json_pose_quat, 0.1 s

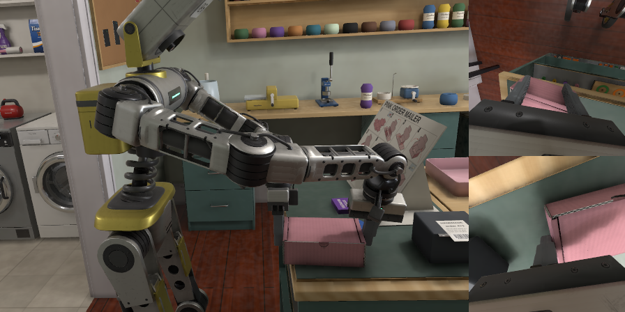R 576 -165 909, -10 21 -97, -99 3 10, 0. L 375 -154 910, 0 -20 -98, 3 98 -20, 64. Base. Camera 385 -996 1375, -12 95 -30, 99 11 -5
{"right": {"position": [0.576, -0.165, 0.909], "rotation": [0.037, -0.689, 0.716, 0.108], "gripper": 0.000}, "left": {"position": [0.375, -0.154, 0.910], "rotation": [0.001, -0.016, -0.995, 0.103], "gripper": 0.064}, "base": [0.000, 0.000, 0.000]}

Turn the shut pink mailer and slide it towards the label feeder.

{"right": {"position": [0.575, -0.165, 0.910]}, "left": {"position": [0.377, -0.154, 0.910], "rotation": [0.002, -0.016, -0.995, 0.103]}}
